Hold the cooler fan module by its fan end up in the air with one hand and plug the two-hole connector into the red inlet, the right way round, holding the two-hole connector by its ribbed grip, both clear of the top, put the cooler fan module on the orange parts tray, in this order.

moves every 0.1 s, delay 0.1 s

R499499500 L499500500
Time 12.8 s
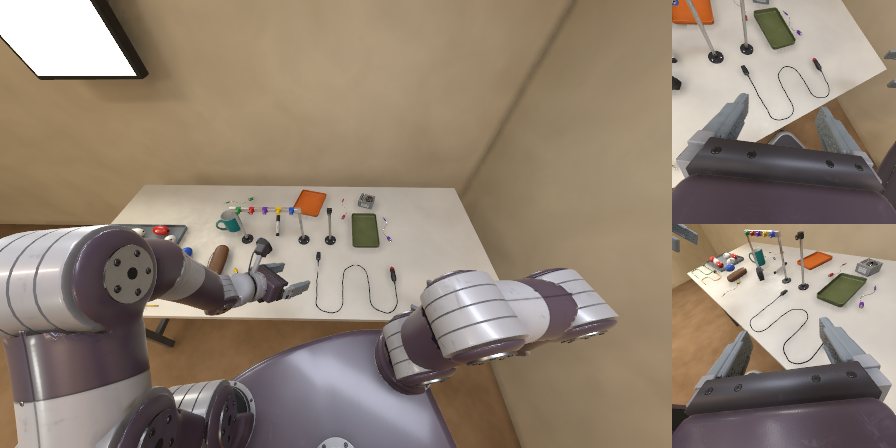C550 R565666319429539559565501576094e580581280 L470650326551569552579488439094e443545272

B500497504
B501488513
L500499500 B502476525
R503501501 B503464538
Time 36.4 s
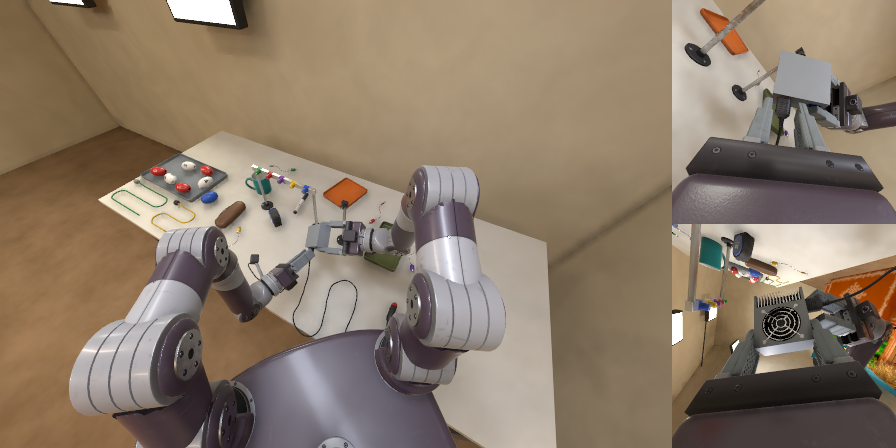C550 R488638354408526528487545412070e540559314 L479651347567502574550425457032e440581301

L490497491
L478495485501501500500
L464497487501504500500
R499497500 L454502491500507500500
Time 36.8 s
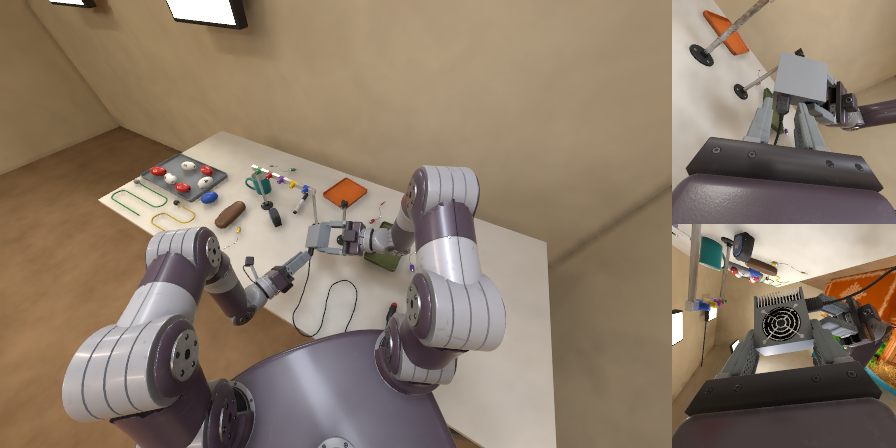C550 R488638354408526527487545412070e540559314 L474650343567502574550425457032e435580299

R499489505503499497500 L448506495500509500500
R499480512507497495500 L449508498500510500500
R499469520512496492500 L459507498500508501500
R498462526515495491500 L472505499500506501500
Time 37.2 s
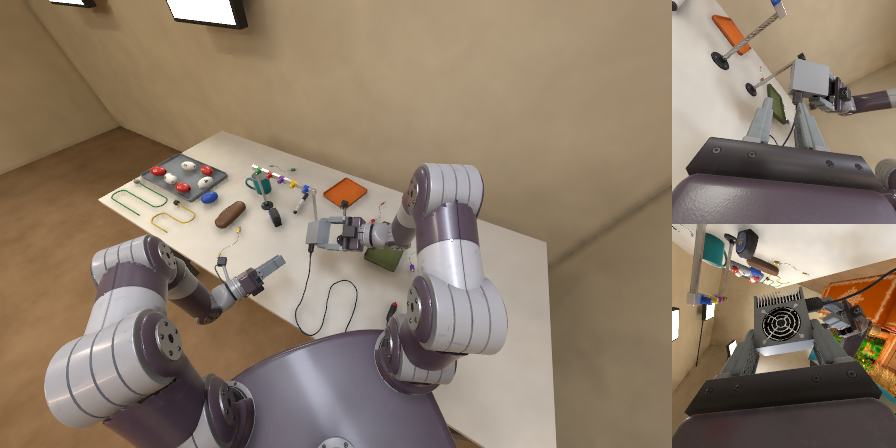C550 R488634357408529527490549413070e540556311 L455652341575501566544425451032e416583295

R499460528516496490500 L485502499
R499461529516496490500 L493500500
R500462529516496490500
R500464529516496490500 L500500499500500500500
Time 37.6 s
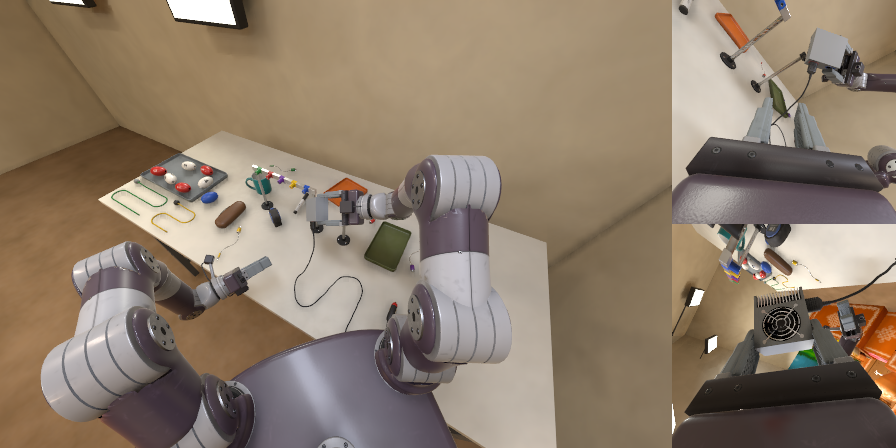C550 R487618368411536528504567426070e538549305 L447654341579502561542425449032e410585294

R500467528516496491500
R501469527516496490500 L500499499
R502473527516496490500
R503475527516495490500
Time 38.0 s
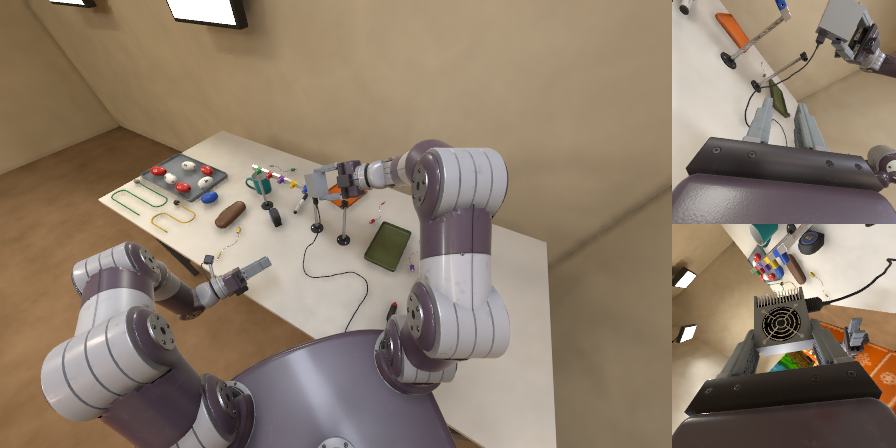C550 R487605380415543531520580444070e537545304 L447654341579502561541425449032e409585294

R504480526516495490500
R505483526516495489500
R506487525515496489500
R507491525515496489500
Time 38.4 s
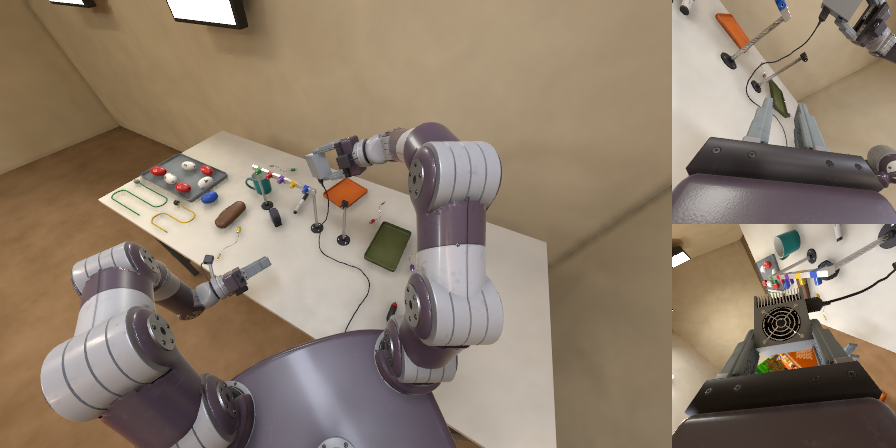C550 R488596392420548535537586465070e536545307 L447654341579502561542425449032e409585294

R508495524515495489500
R509499524515495489500
R511504524515495488500
R512508524515495488500
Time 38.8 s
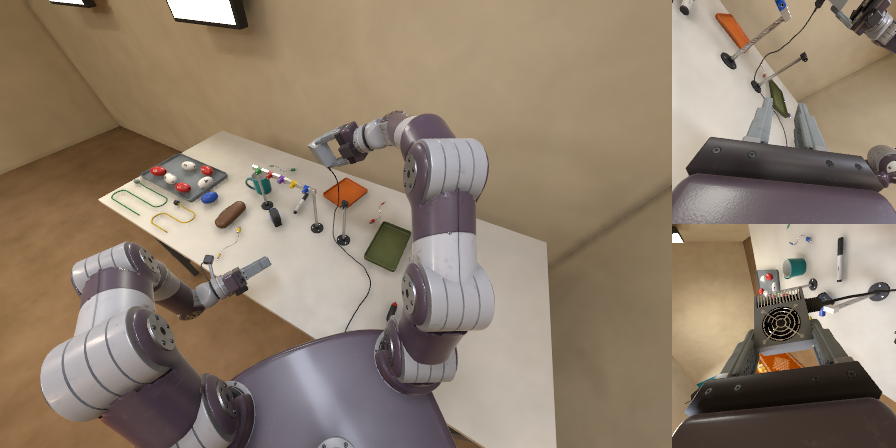C550 R491594402426553541553584487070e536548313 L447654341579502561542425449032e409585294

R513512523515495488500
R514515522514496488500
R516520521514496488500
R517524521514495487500
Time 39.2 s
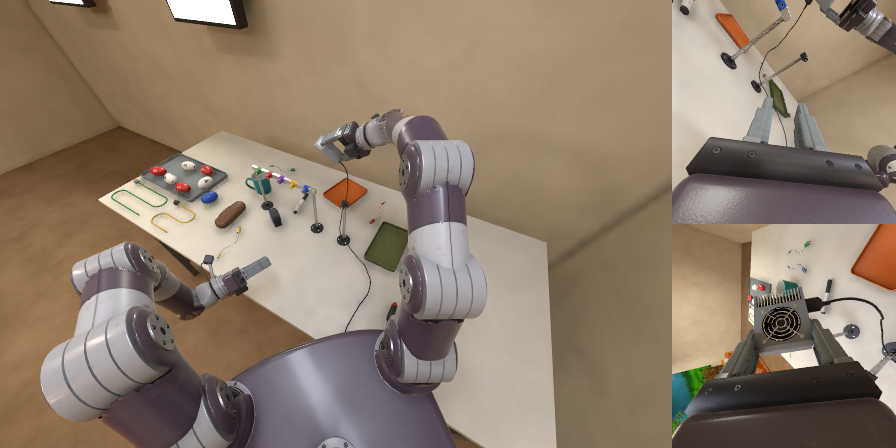C550 R496599413433557547567574508070e537552319 L447654341579502561542425449032e409585293

R518529521514495487500
R519532521513495487500
R520536520513496487500
R521539519513496486500
